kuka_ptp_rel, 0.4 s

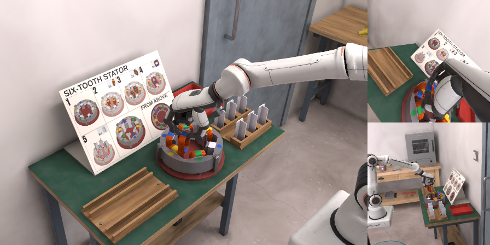R joints -21 0 115 -6 29 -9, 588 232 150, 4 2 -100, 93 37 5, 5, tips 25 47 154, 26 83 156, 9 63 89, -14 60 80, -31 60 72. Torso joints 388. Base. Camera -103 924 961, 56 -56 -61, -68 -73 4

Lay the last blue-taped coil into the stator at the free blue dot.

PTP_REL {A1 11.48, A2 0.70, A3 -0.37, A4 22.81, A5 4.38, A6 -36.44}
GRIP(0.0)
